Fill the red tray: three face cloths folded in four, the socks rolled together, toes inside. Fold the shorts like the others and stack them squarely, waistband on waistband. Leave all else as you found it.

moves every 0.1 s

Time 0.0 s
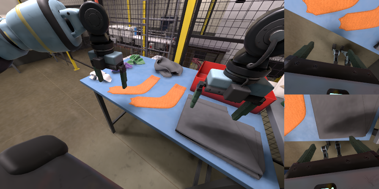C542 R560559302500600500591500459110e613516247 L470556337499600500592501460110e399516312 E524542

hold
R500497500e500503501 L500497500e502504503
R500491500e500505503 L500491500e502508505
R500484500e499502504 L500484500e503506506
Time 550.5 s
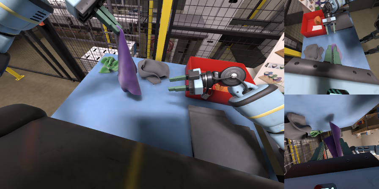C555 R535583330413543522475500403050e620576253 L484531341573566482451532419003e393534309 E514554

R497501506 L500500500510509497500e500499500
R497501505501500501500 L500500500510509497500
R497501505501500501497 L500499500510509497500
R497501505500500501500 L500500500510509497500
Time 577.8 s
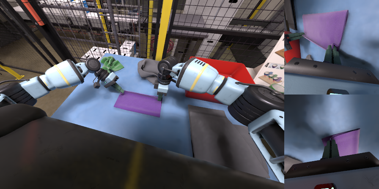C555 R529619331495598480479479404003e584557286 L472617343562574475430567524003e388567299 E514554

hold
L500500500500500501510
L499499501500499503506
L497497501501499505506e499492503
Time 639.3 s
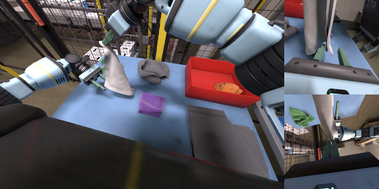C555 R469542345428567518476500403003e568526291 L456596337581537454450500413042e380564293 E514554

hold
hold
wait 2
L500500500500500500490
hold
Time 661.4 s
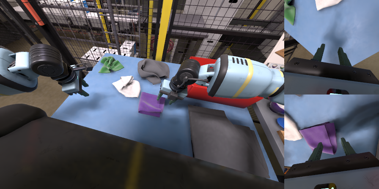C555 R532609322480598505595521475060e606539278 L431593329498597524524524406044e365546278 E514554

R485516504499498497500
R490516503e486504508
R496516501500500499503
R500515500
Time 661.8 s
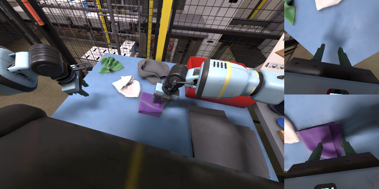C555 R528616324483599504596517476063e600541282 L431593329498597524524524406044e365546278 E514554

R501514500
R500509500
R499503500501500501490
R498501501501500502500
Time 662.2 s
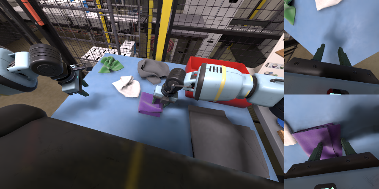C555 R527620324483598504596518476054e600544282 L431593329498597525524524406044e365546278 E514554

R497501501501500503490
R495500501501500503500
R495501501500500503490
R495501501500500504500
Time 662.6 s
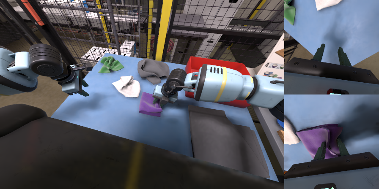C555 R526620324478597505595523477034e600545281 L431593329498597525524524406044e365546278 E514554

R496501501501500504490
R496500501501500503490
R496500501500500501491
R496500501500500501500
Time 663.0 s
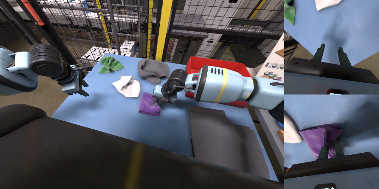C555 R524620325474596506594527477020e601546281 L431593329498597525524524406044e365546278 E514554

R496501501501500501490
hold
R499501500500500500503
hold
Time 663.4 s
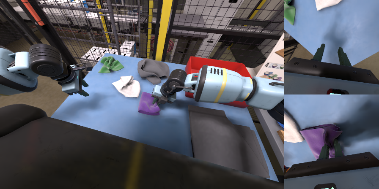C555 R523619325473596507593528477021e600546281 L431593329498597525524524406044e365546278 E514554

hold
R500500500
hold
R500500500500500500490
R500500500500500500490
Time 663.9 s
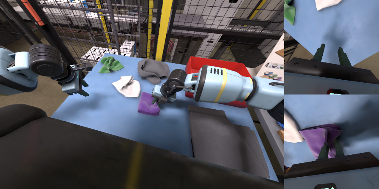C555 R523619325473596507593528477017e600546281 L431593329498597525524524406044e365546278 E514554

R500501500500500500491
R501501500500500500492
R501501500500500500492
R501502500500500499492
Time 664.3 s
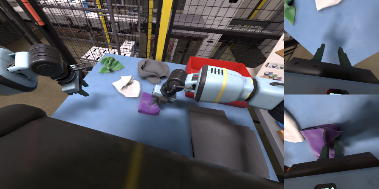C555 R523619325472596507593528477015e601546281 L431593329498597525524524406044e365546278 E514554

R500502500500500499493
hold
hold
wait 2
R499496500499500499500
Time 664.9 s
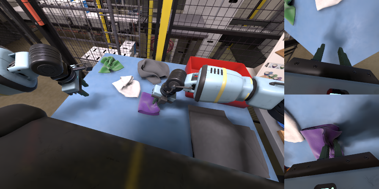C555 R523619325473596507593528477015e600546281 L431593329498597525524524406044e365546278 E514554

R497490501499500497500
R496487501499500497500
R496487501499500497500
R496487501499501497500
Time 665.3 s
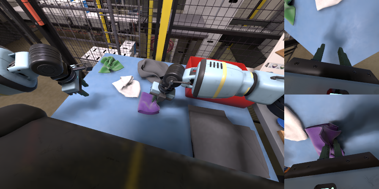C555 R521614325478597506595523477015e598543283 L431593329498597524524524406044e365546278 E514554

R496486501499501497500
R494484502500502497500
R492482503501504497500
R492481503501505497500
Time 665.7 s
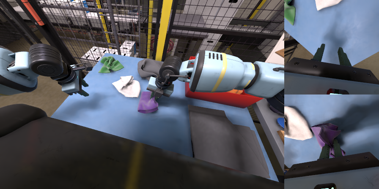C555 R518606326482598507594519473015e594538285 L431593329498597525524524406044e365546278 E514554

R491482502501505498500
R492482503501505498500
R492483503501505498500
R495489502
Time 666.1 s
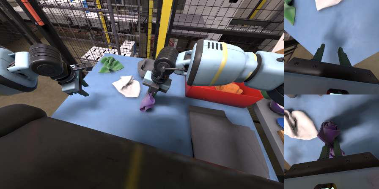C555 R515599327486598510593517467014e590533286 L431593329498597525524524406044e365546278 E514554

R498496500
hold
hold
hold
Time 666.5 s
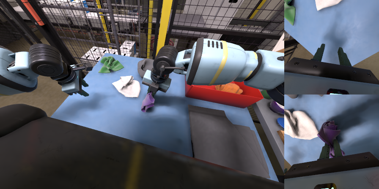C555 R515598327486598510593517467014e590532286 L431593329498597524524524406044e365546278 E514554

hold
hold
hold
R501489503502506499500
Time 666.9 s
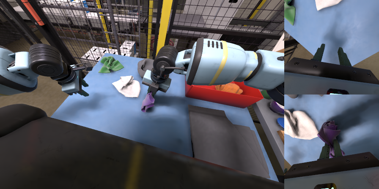C555 R515598327486598510592517466014e590532286 L431593329498597524524524406044e365546278 E514554

R502477505504511497500
R502473505505513496500
R502474505505513497500e495476498
R502474506506513497500
